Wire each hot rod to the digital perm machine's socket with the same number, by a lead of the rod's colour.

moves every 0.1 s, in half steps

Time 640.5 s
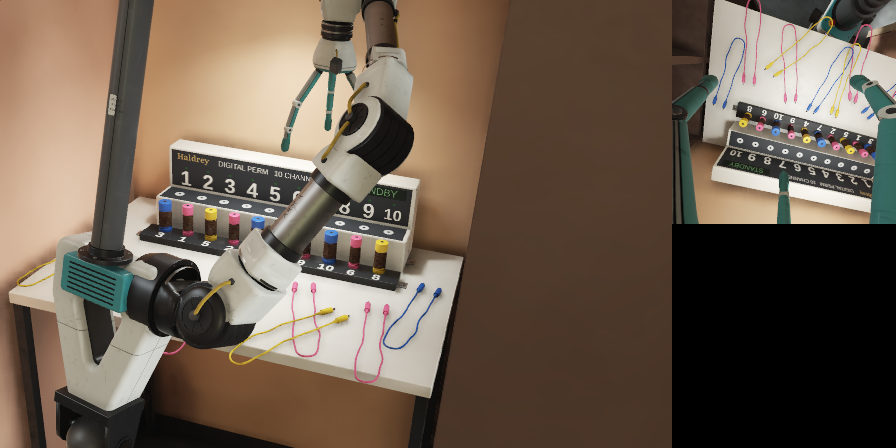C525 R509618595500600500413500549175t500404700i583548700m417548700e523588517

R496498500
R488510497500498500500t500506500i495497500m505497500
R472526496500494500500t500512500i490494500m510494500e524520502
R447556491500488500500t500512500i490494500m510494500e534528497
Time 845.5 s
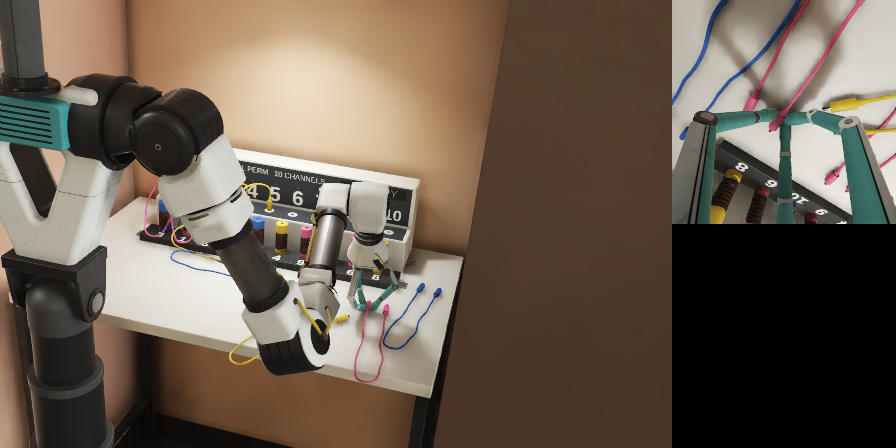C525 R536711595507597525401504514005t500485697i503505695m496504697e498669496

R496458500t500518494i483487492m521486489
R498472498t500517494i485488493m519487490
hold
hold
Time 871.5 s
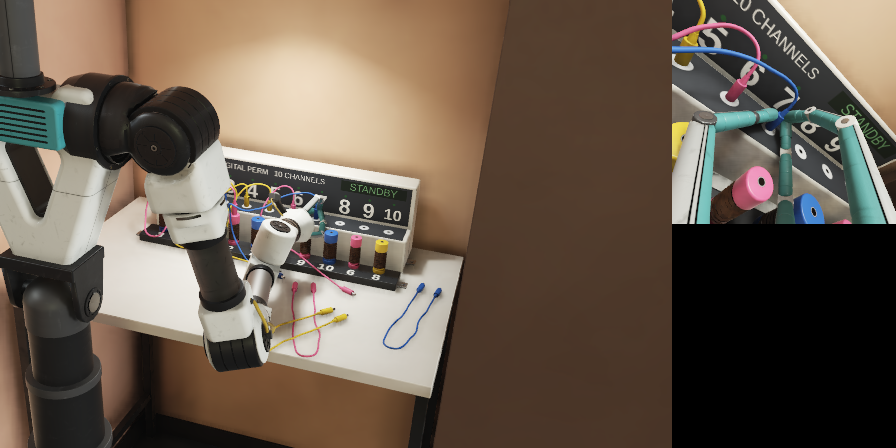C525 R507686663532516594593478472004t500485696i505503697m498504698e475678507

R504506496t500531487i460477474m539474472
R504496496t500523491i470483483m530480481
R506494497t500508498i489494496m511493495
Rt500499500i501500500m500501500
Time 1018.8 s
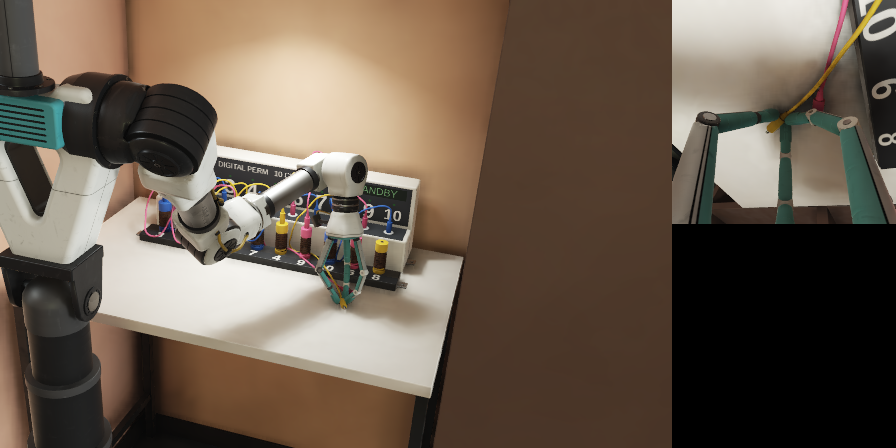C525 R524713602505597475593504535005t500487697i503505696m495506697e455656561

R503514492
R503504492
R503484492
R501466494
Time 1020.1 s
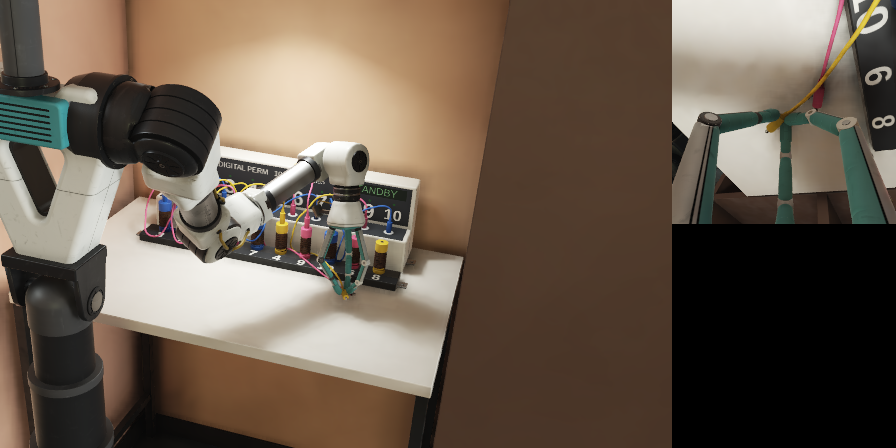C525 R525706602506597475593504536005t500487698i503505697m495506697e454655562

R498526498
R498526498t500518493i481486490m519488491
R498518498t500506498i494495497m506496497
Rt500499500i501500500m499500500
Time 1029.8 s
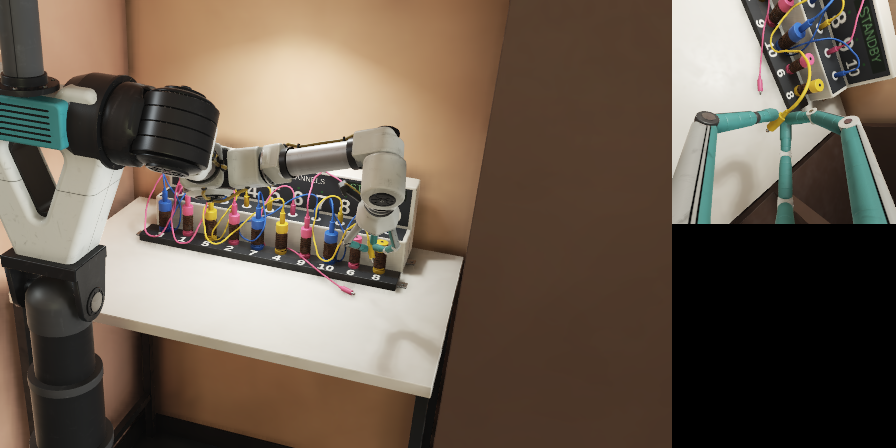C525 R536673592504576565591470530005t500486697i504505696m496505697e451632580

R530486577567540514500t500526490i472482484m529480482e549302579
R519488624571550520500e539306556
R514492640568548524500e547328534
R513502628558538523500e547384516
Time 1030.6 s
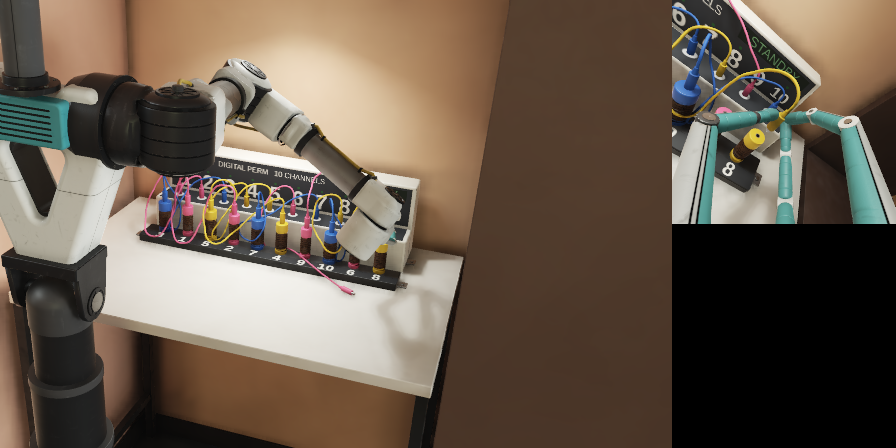C525 R546673628525528593596483479005t500486697i504505696m496505697e463594591

R506524529t500522492i477485488m525483486
R501514514t500517494i483489491m519486489
hold
hold
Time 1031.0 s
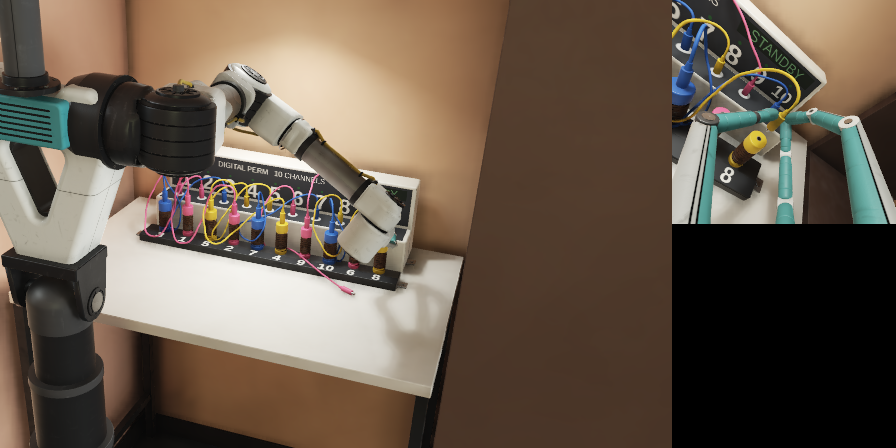C525 R546676631525529592596483479005t500486697i504505696m496505697e463596591

Rm519486490
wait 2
R498500498
R498504498502500500500
R498512496504500498500
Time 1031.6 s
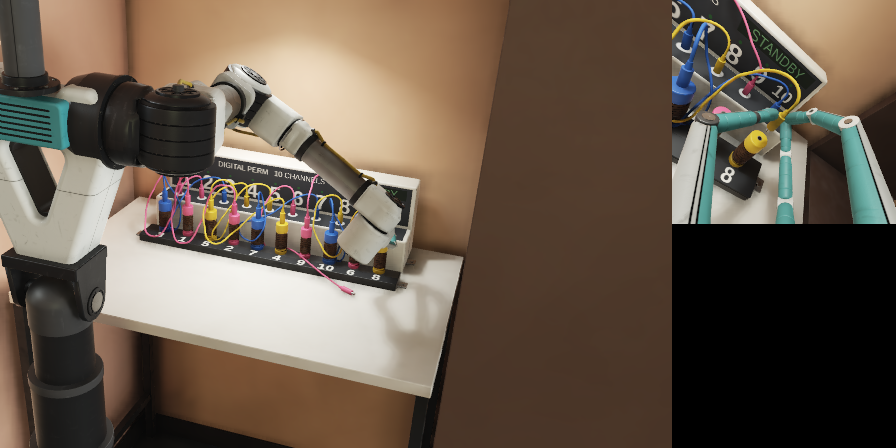C525 R546677631525528593596484479005t500486697i504505696m496505697e463597591

R498522496506500497500
R497526494
R496524496
R496520498
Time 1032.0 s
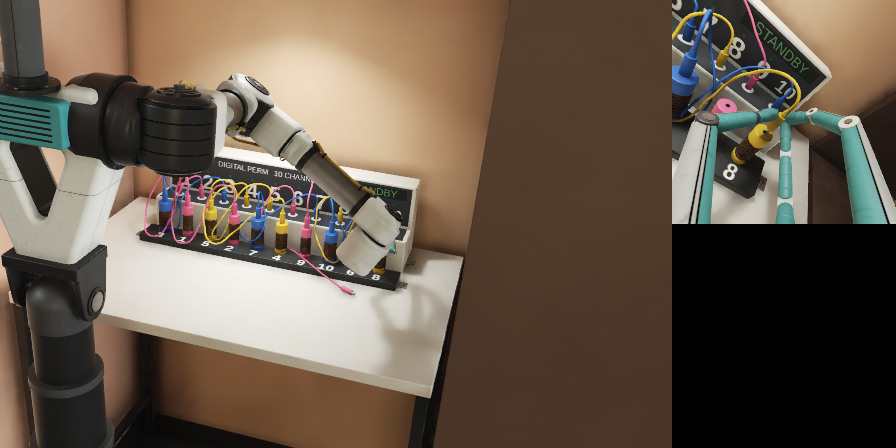C525 R546681630525526593596483479005t500486697i504505696m496505697e465601590

R498520500
R498516500
R498512498t500519493i480488490m521485488
R496510498t500522492i476485487m524483486
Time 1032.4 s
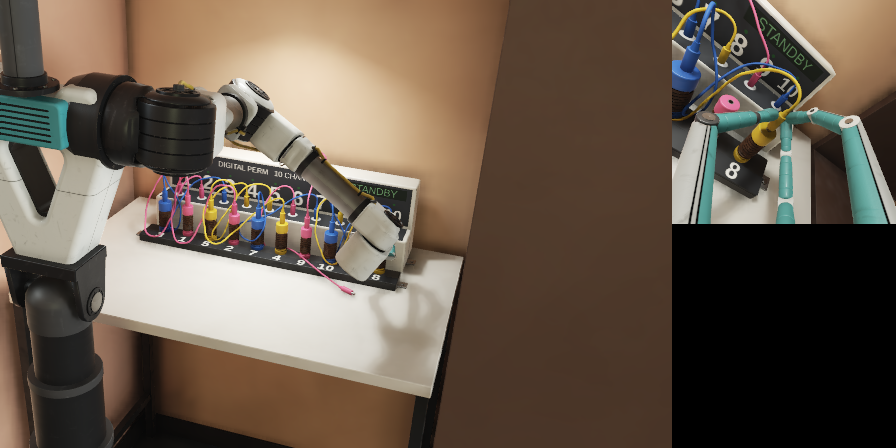C525 R546683631526525593596483478006t500486697i505506696m497505697e465603590

R498508498t500525491i472483485m527481484
Rt500526490i471482484m528480483
hold
hold
R500512496t500530487i465479479m533477478
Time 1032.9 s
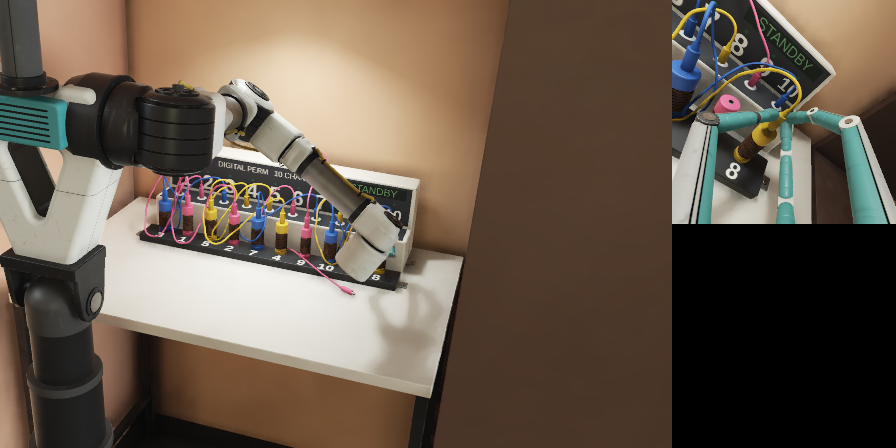C525 R546683631525525593596483478005t500487697i505505696m497505697e465604590

R502516496t500534484i461477475m537475474
R502520496t500535484i460476474m538474473
R501522494e512512495
R501526494i460475473
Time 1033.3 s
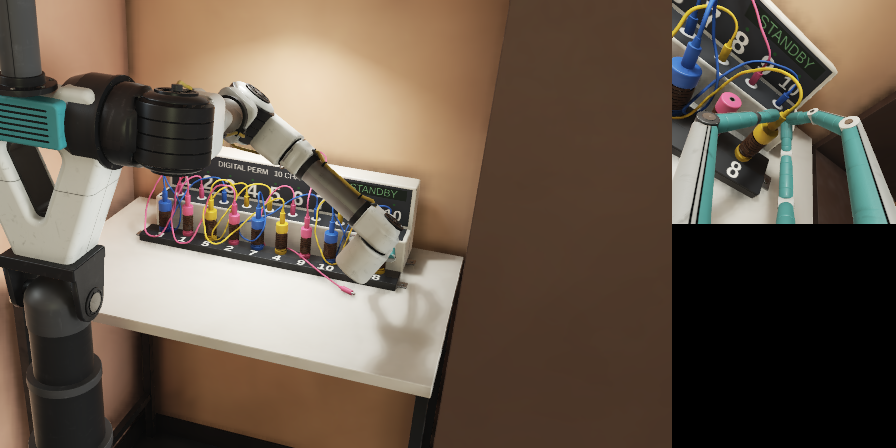C525 R546684631525525594596483479005t500487697i504506696m497505697e466605589

R500522496
R500526496t500534484i461476474
R500530496i462474475
Rt500531486i463474475
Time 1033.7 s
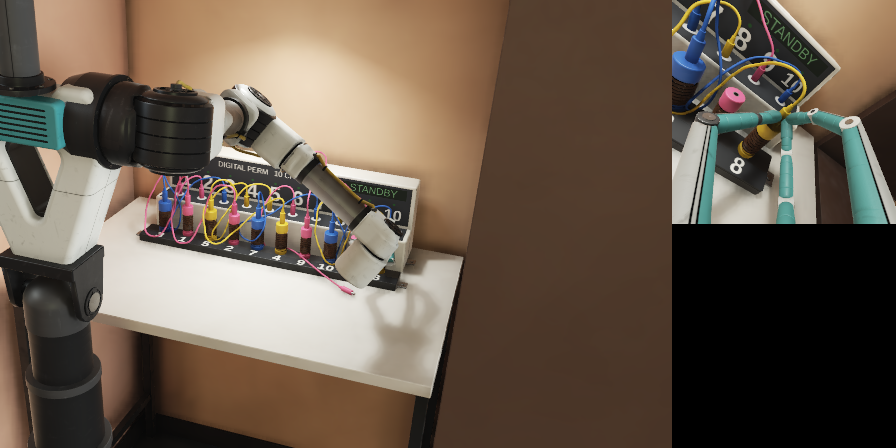C525 R546686630525524594596483479003t500490695i505507696m498505697e467606589

R502520502i462474475
hold
hold
R502502502t500529488i464476477m534476476
R502490502t500527489i466477479m532477478
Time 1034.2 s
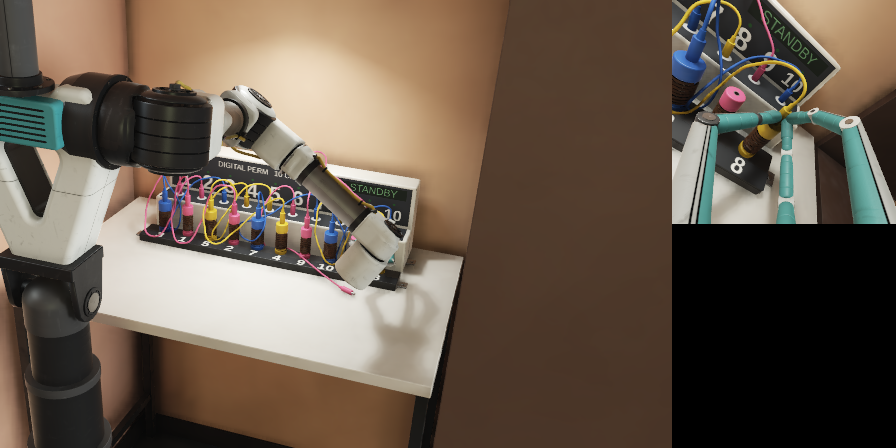C525 R546686630525524594596483478003t500490695i505506696m499505697e467607589

R502488502t500519493i476482486m523483485
R502488502t500504500i495494497m502495497
Rt500493504i510503503m487504502
Rt500492504i512504504m487506503
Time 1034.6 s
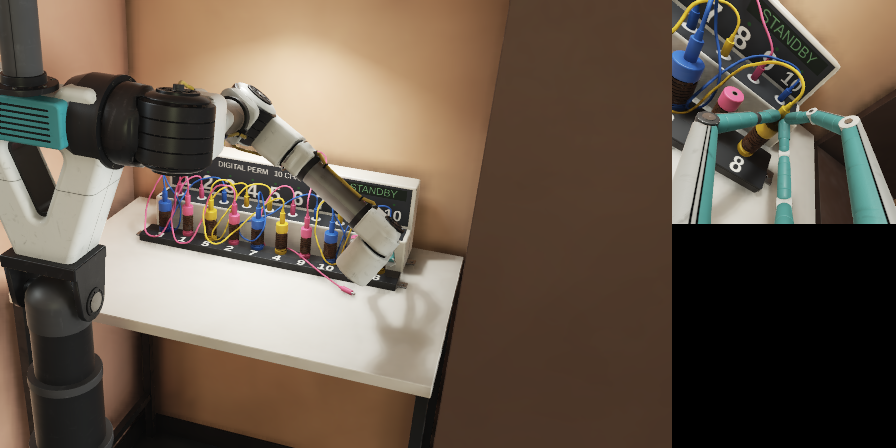C525 R547686630525526593596483479005t500487697i505505696m494503697e466605589

Rt500492504
Rt500495502i505502501
R495492494t500499500
R491486483i501501500m498501500
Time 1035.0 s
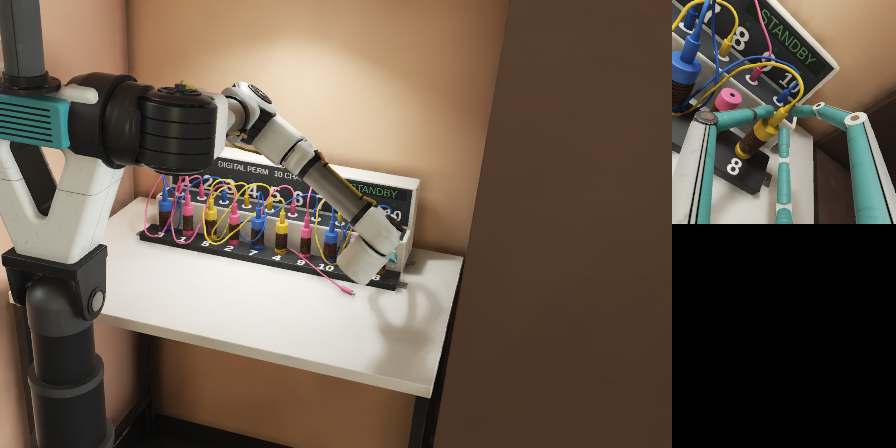C525 R547685630525526593596483478026t500479701i516509700m484509700e466605589

R489480467t500501499e506494501
R484474454e508490501
R479472438e508492501
R474472432496500498500e502494500
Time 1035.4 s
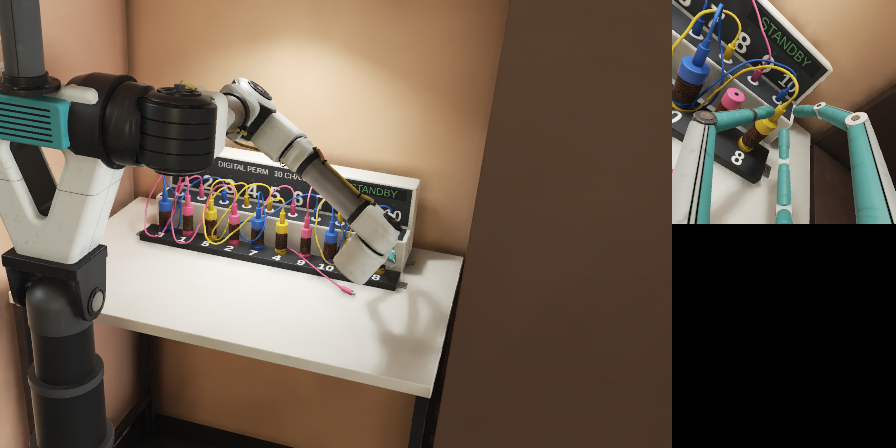C525 R545682624526526593596483478027t500480700i517510700m483510700e466603590

R469482443473496486500
R465492465446490473500e429460514
R461508489419480463500e416414519
R458518502401472459500
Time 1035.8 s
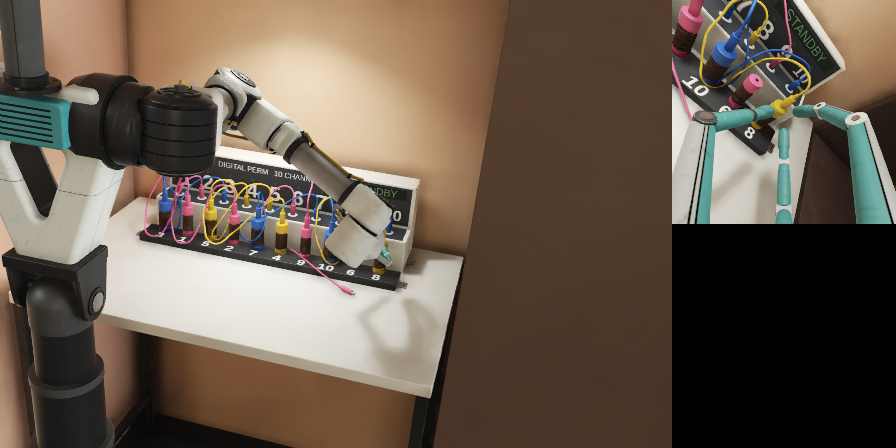C525 R540682616526545586594468489027t500480700i517510700m482510700e456597592

R459528509393462461500
R459532511390454466500
R463530513396448473500e509342493
R468526517401444481500
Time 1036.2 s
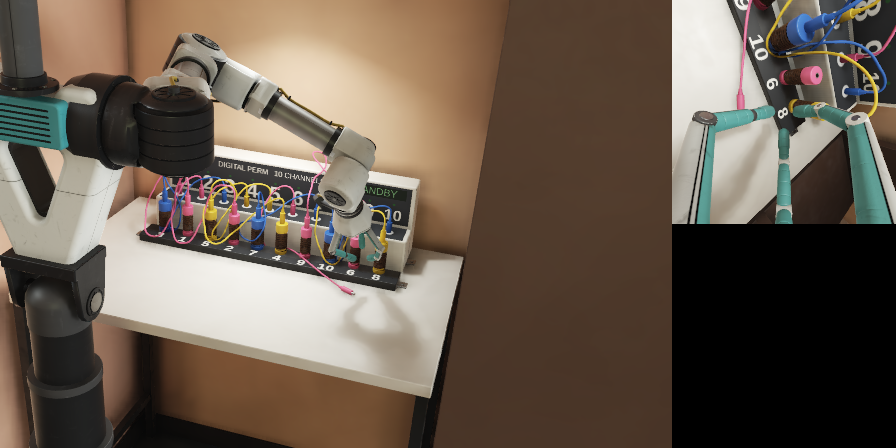C525 R532691615521584551583457535027t500480700i517510700m482510700e443580592

R474524524407440490500e504462498
R476530526410438498500e484544503
R476538522419446503500e495582508
R479550514437458505500e510592505
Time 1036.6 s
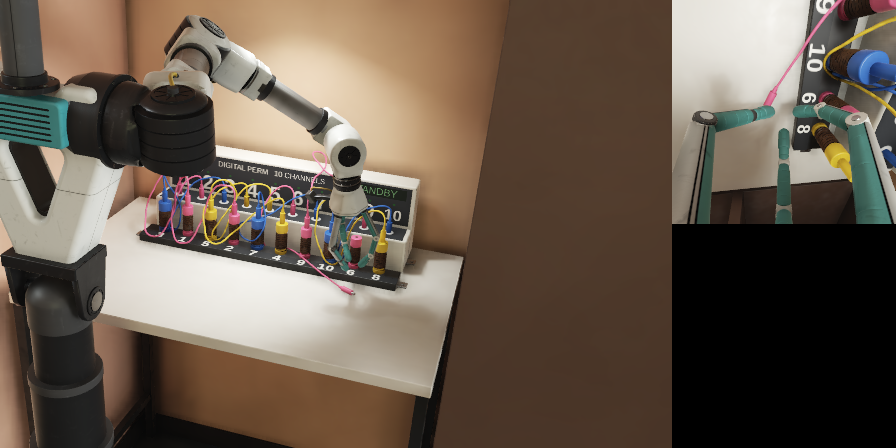C525 R527697616512599509562486577027t500480700i517510700m482510700e444578592

R484552505458472502500e516578503
R488548499478486502500e514556499
R492534497
hold
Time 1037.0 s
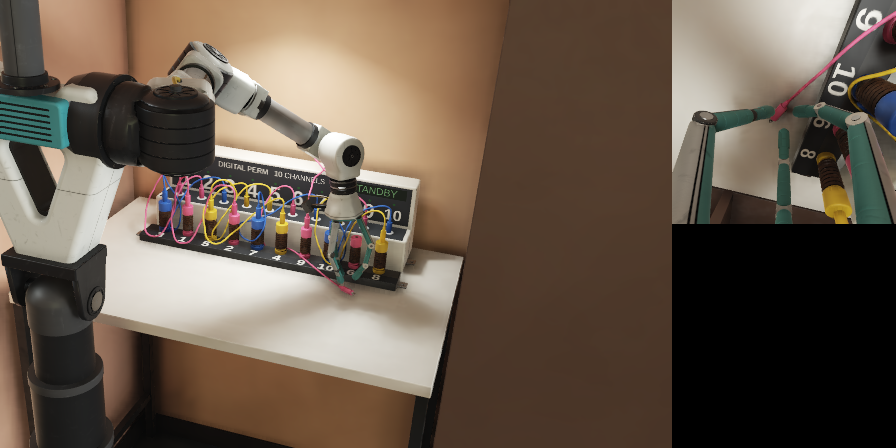C525 R525706616511599491552502585027t500480700i517510700m482510700e445588592

hold
hold
hold
R496508496493500489500e492518499
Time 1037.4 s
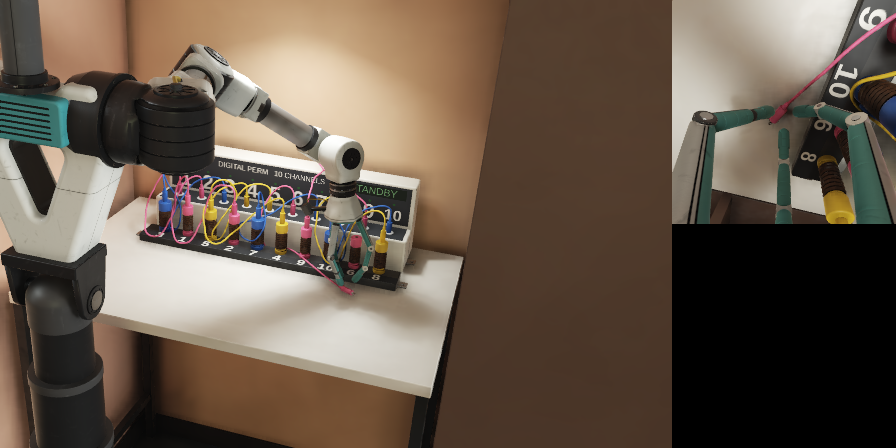C525 R525707616511599491552502585027t500480700i517510700m482510700e445589592

R497518494486500481500e490516499
R494534496486500481500e490526497
R498540500e508530499
R498540500
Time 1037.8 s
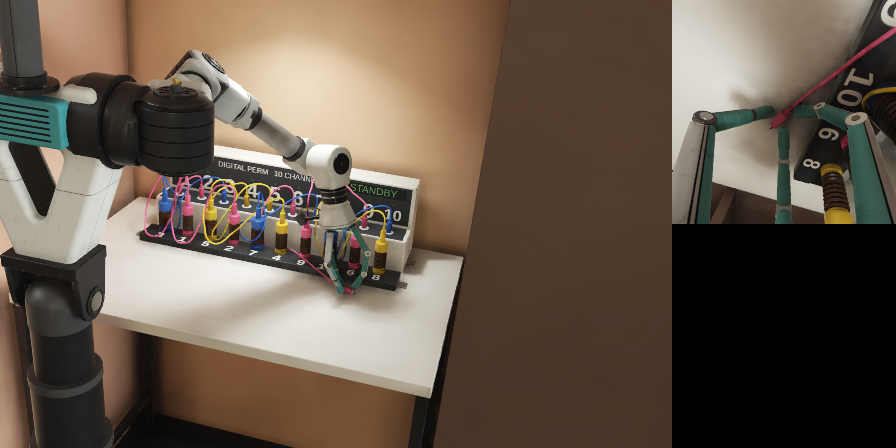C525 R525712615520597484552503585026t500480700i515508698m482510700e443592592

R498534496t500503500i497498500m503499500
R499528494t500505500i500500502m505498500
Ri502500503m505497500
Ri502500503m504497500
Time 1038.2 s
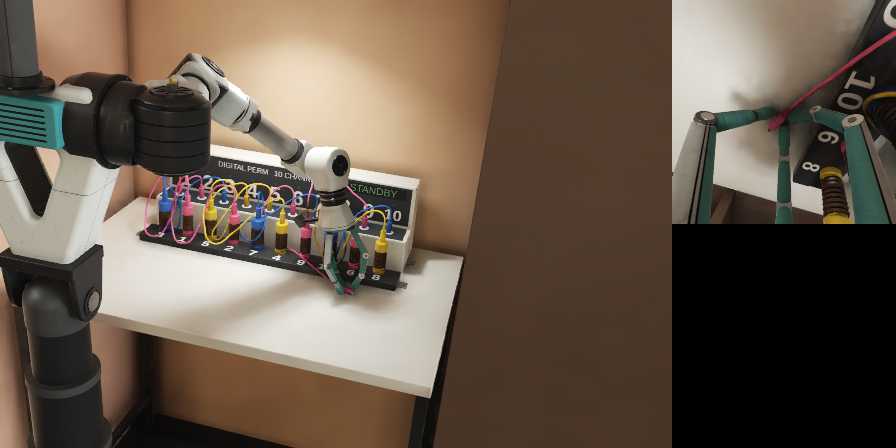C525 R525713615520597484552503585017t500482699i509507697m487508700e444594592

R500524496500500500500t500504500i502499503m504497500
Ri502499503m505497500
Ri501499503m505497500
Rm505497500
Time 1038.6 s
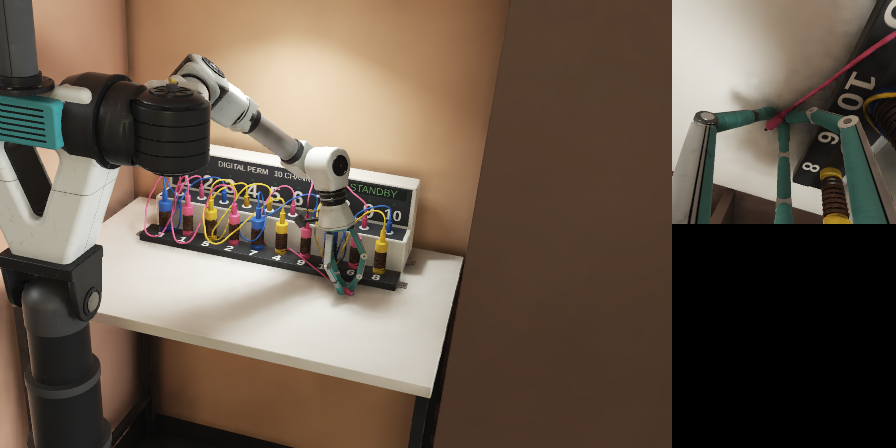C525 R525713615520597483552504585010t500482699i505505697m492504700e445594592

Rt500499500i505501502m501499499
Rt500510497i493494497m513492494
R501524494t500521493i480487490m527485486
Rt500530489i470481483m536480479
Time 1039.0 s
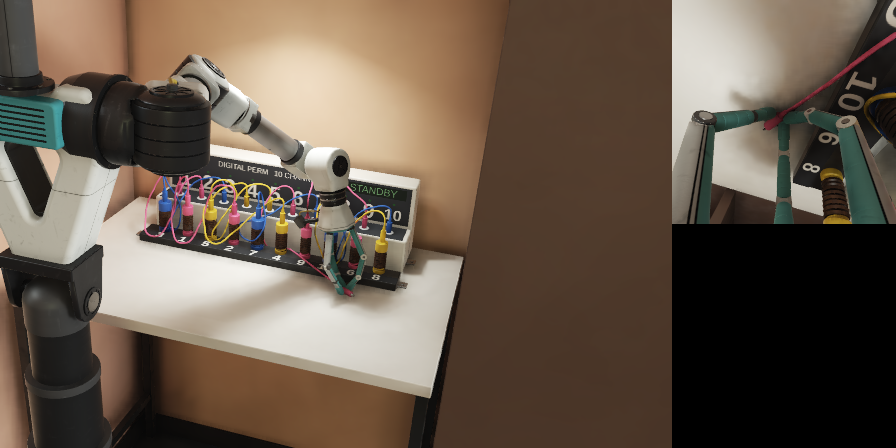C525 R525713615520597483552504585006t500482698i504503696m495503698e445594592

hold
Rm534481480
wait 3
R500512496
R500502496
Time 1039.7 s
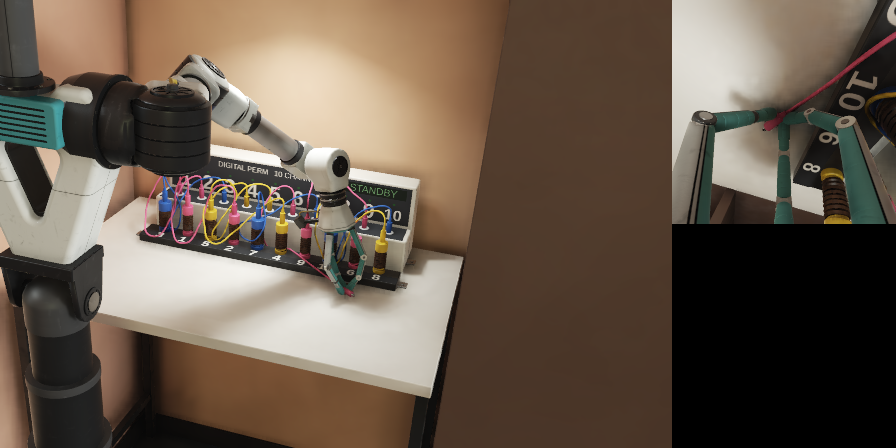C525 R525713615520597483552504585004t500484697i503503696m495503698e444594592

R500482496
R498464496
R498454498e492464501
R494458497t500520493i480487489m525484486e496468502
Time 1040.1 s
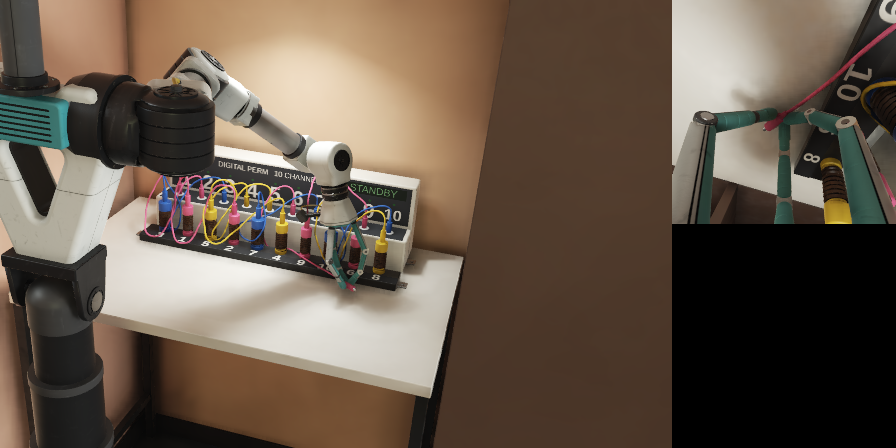C525 R526708615520597484552504585004t500484697i503503696m496503698e443591592

R494474497t500518494i482488491m523485488e506480503
hold
Ri481487490
R498496498
hold
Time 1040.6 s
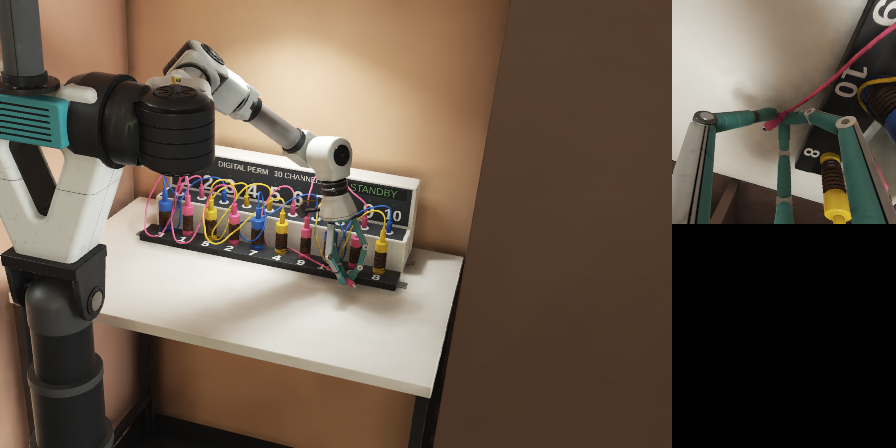C525 R526706615520597484552504585005t500484698i503503696m495503698e443588592

hold
hold
R497476490516506499500
R494452477532512501500e506408499
R493424465552520504500
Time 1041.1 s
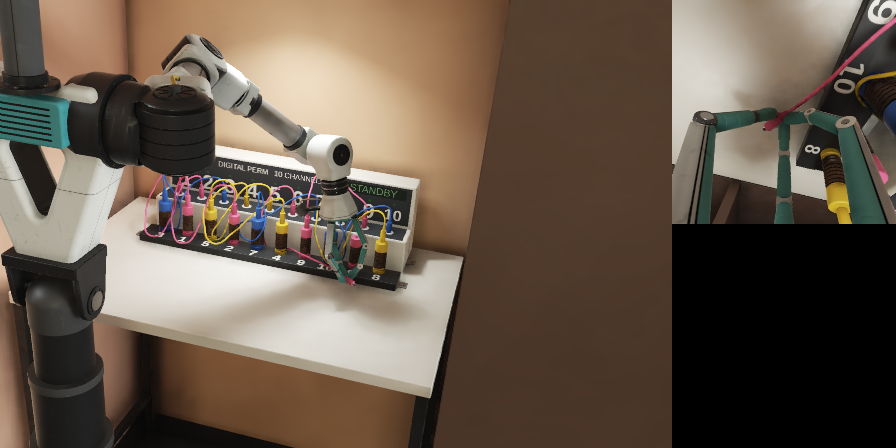C525 R526704614520598490554497584005t500484698i503503696m495503698e442582592

R492412455562524507500t500522493i478486488m528483485
R492408451565526510500t500525491i474484486m531482482
R494412447567528514500t500528489i471482483m534480479e627330443
R505416446569526520500t500527489e638374440
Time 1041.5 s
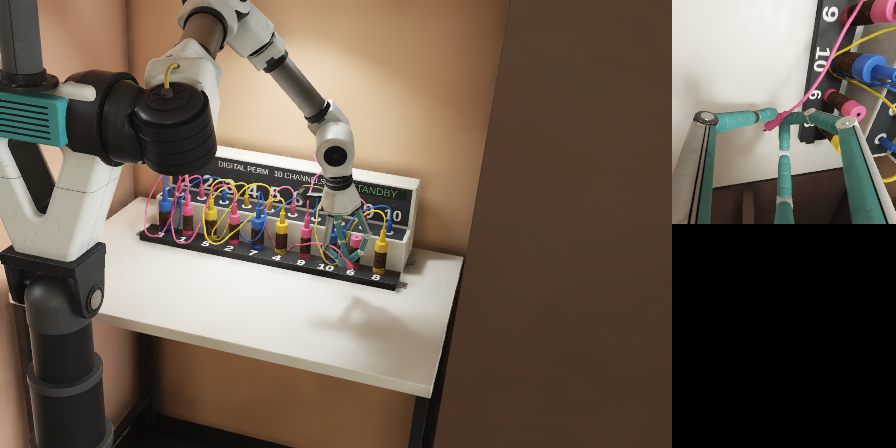C525 R524689609516596524567472569004t500484698i503503696m496503698e456550586

R517422447570526522500m534479479
R530426458576526525500e647464450
R544438476586532527500e649524469
R543450508596540532500e640572486
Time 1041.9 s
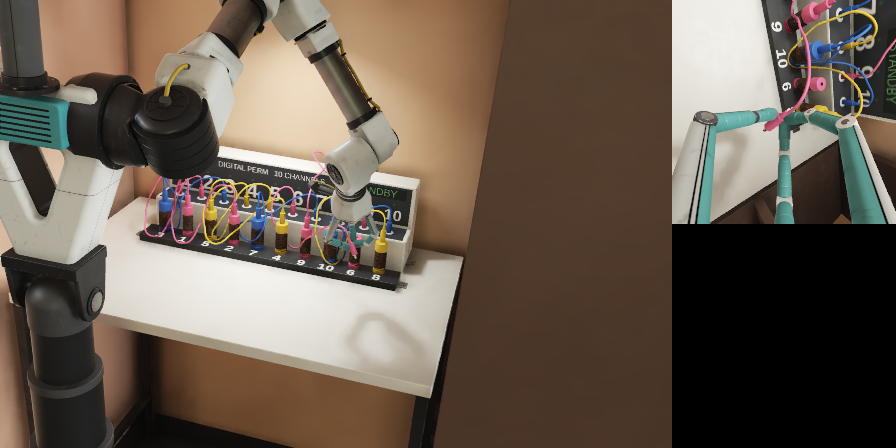C525 R527676604510579560581458541004t500484697i503503696m496503698e478541578

R525462560600548533500e589606514
R499474602596550530500e533624535
R484492617586542527500e490634549
R481508609568530522500e470630548
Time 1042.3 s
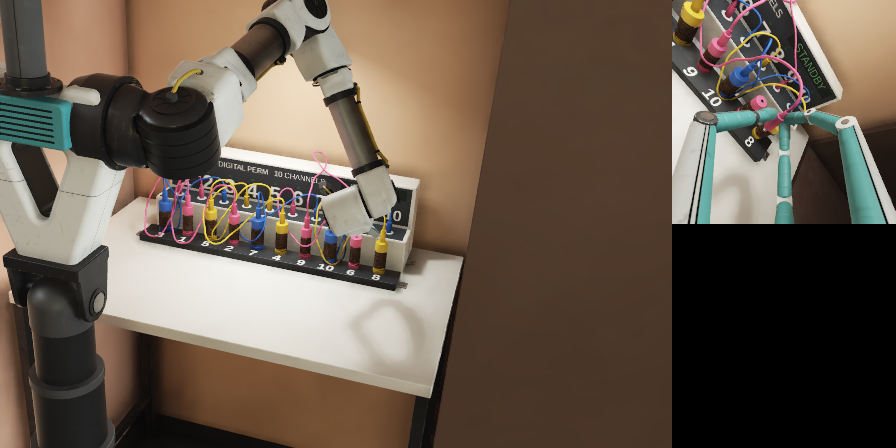C525 R531669619521541589593465494004t500484697i503503696m496503698e487558582

R488526589543518514500e448616544
R496534570e443592535
R500534550t500525491i473483485m532480481e450572526
R501526532502500500500t500522492i477485487m529482483e467546515
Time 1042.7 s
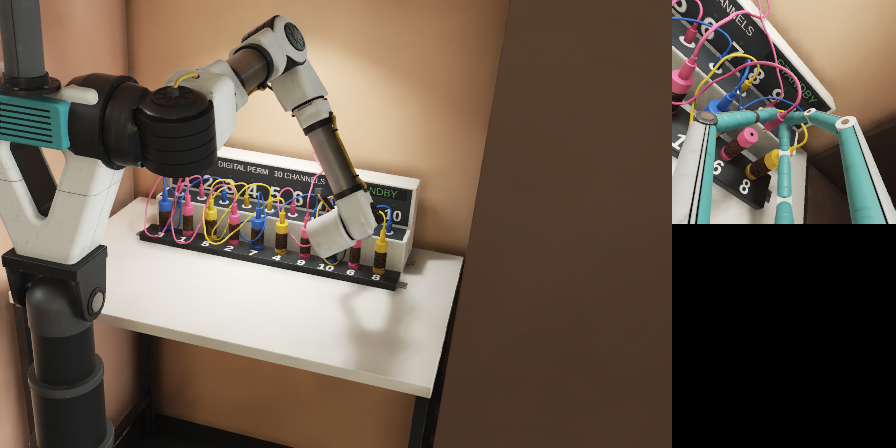C525 R531673633526525593594473481004t500484697i503503696m496503698e478574588

Rt500518494i482487491m524485487e485528507
hold
hold
hold
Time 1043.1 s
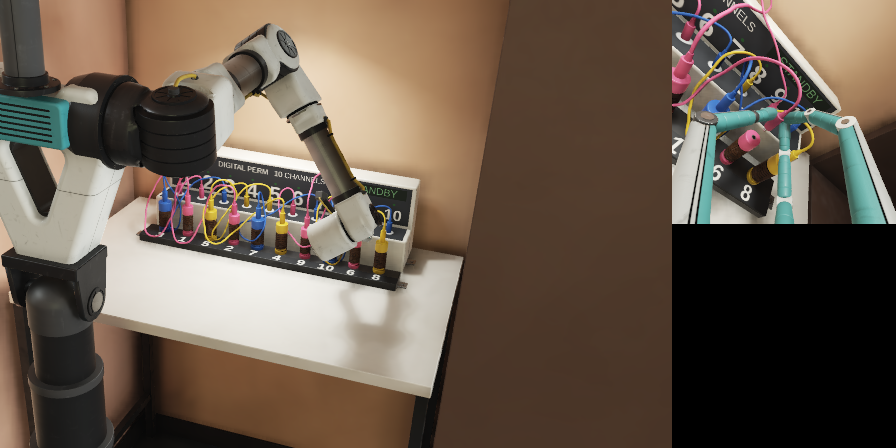C525 R532675635526525593594473481005t500484698i503503697m495503698e476577589

R498502500e498516502
R498508500502500500500e494526503
R496518498504500500500e488540505
R496524498506500501500e490550505
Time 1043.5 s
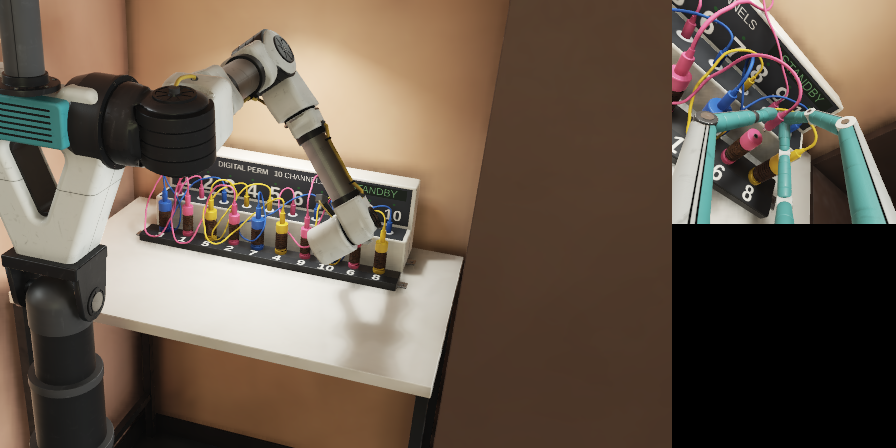C525 R532677635526524594594473481005t500484698i503503697m495503698e474580590

R496526498e488548505
R496524498e484544505
R496520498e484540503
R496520498e482538502
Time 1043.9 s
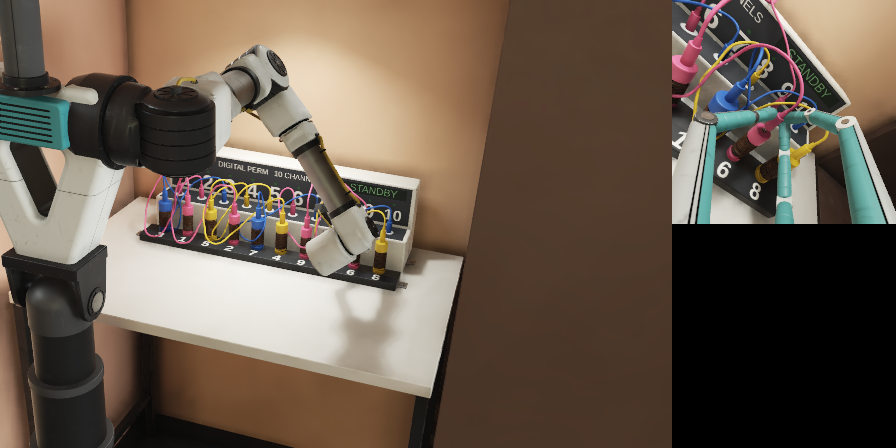C525 R531682635526522594594473481005t500484698i504503697m496503698e471587591

R498514498e484528503
R498512498t500520493i478486489m525484486e482526502
Rt500523492i474484486m528481484
Rt500526490i471482483m531480481
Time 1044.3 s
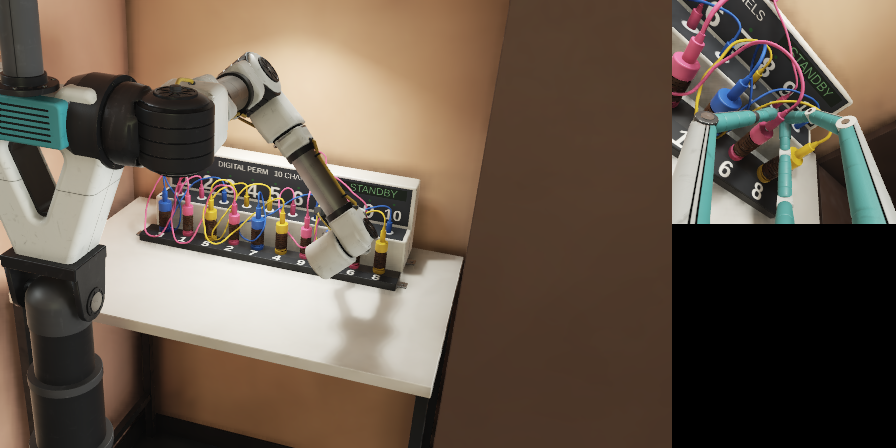C525 R531683635526522594594473481005t500484698i504504697m497504698e468591591

Rt500527490i469481482m532479480
Ri470482482
hold
hold
R500510498t500534485i461476474m540473471
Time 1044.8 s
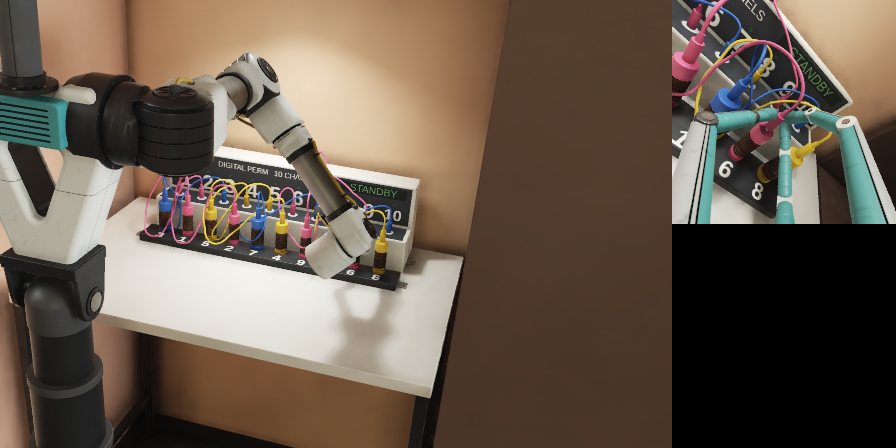C525 R531683635526522594594473480005t500485698i504504697m497504698e468591591

R502514496t500536484i459475472m542472469
R502518496i458475472
R502518496t500536484i459476472m543472469
R500520496
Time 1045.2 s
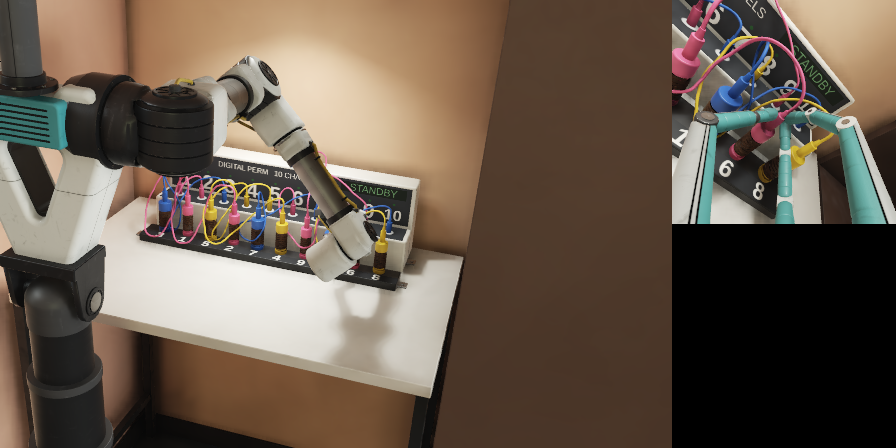C525 R532684635525521594594474480004t500485697i504504697m497504698e468593591

R500524496e492524499
R501528494e486532499
R501530494496502502500t500536483i459474472m543473469e482536498
Re486528499
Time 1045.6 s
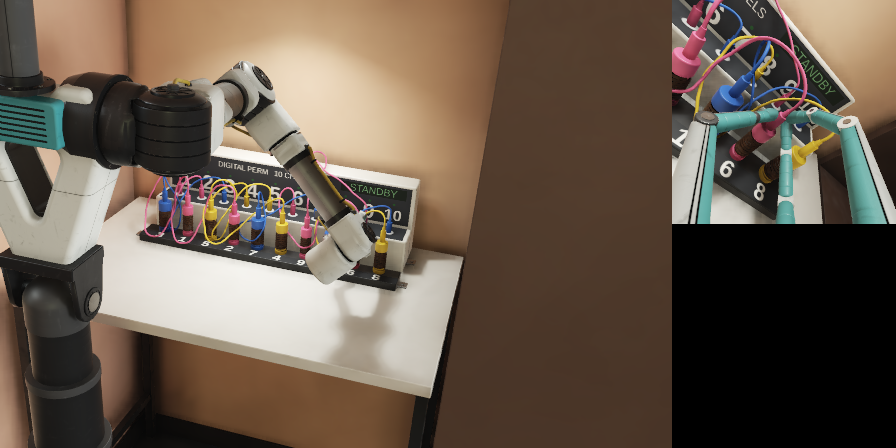C525 R532684635526520595594474480005t500486697i505505697m499505698e467596591

hold
hold
R502524496
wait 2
R502504496t500531487i458474474m536473473
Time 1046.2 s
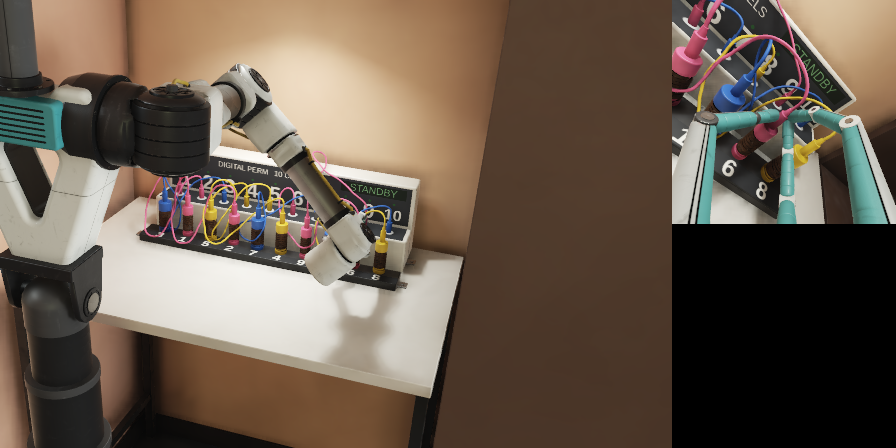C525 R531685635526520595595474480007t500487696i507506697m500506698e466597591

R502486496t500523491i469480483m527479482
R502484496t500508498i489493496m510493495
Rt500500499i501501501m501501500
Rt500500499i502502500m501502499
